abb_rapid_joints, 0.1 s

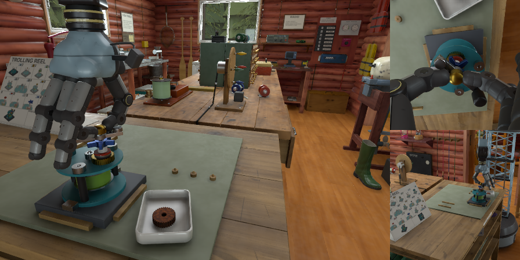R joints 7 70 13 80 -23 32 -60, 815 20 1061, 0 0 -100, 22 97 0, 16, tips 0 -19 157, 30 102 173, 0 20 159, -30 102 173. Torso joints 937. Camera 551 377 1223, 21 -91 -35, -97 -23 1
MoveAbsJ [6.7,70.4,12.8,79.7,-23.0,32.4,-59.7], vmax, fine, tool0;
g_MoveTo 16.2;
Set_thumb [0.0,-19.3,156.8];
Set_index [30.3,101.8,173.3];
Set_middle [0.0,20.3,159.3];
Set_ring [-30.3,101.6,173.3];
Set_torso [936.9];

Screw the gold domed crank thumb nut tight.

MoveAbsJ [3.4,70.0,7.6,79.1,-13.8,31.9,-39.7], vmax, fine, tool0;
g_MoveTo 1.5;
Set_thumb [0.0,-13.5,153.8];
Set_index [30.3,97.5,175.0];
Set_middle [0.0,9.1,153.7];
Set_ring [-30.3,96.2,175.4];
